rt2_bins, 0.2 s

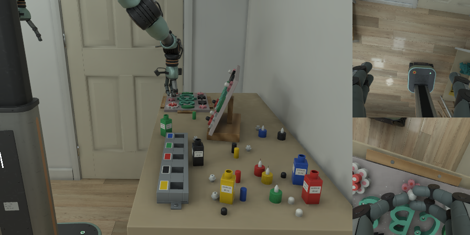R 349 -551 34, 3 2 -100, 96 27 4, 2, tips 0 -12 130, 12 10 131, -12 4 129. L 578 187 287, 0 0 -100, 0 -100 0, 126, tips 0 75 145, 12 -74 147, -12 -74 147. Base. Camera -1051 -512 420, 94 -4 -33, -4 -100 0

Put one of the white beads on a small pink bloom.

0 128 128 126 127 131 128 255 128 128 128 128 128 128 128 128 128 128 128 128 128 128 128 0 128 128 128 128 128 128 128 128 128 128 128 128
